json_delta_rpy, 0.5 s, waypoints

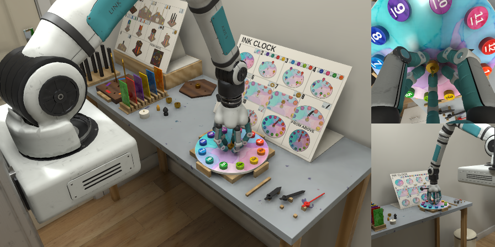R 560 61 42, 0 0 -100, 23 -97 0, 31, tips 0 -23 146, 23 -7 147, 14 19 147, -14 19 147, -22 -7 147. Base. Camera -62 -584 721, 48 68 -55, 79 -61 -7

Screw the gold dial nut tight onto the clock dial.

{"arm": {"position": {"x": -0.3, "y": 0.2, "z": -2.1}, "rotation": {"roll": -0.1, "pitch": 0.1, "yaw": 24.7}, "grip": 0.19, "thumb": {"thumb_x": 0.0, "thumb_y": 0.1, "thumb_z": 0.0}, "index": {"index_x": -1.4, "index_y": -1.2, "index_z": -0.3}, "middle": {"middle_x": -0.6, "middle_y": 0.7, "middle_z": 0.0}, "ring": {"ring_x": 0.8, "ring_y": -0.3, "ring_z": -0.1}, "little": {"little_x": -0.1, "little_y": 0.1, "little_z": -0.1}}}
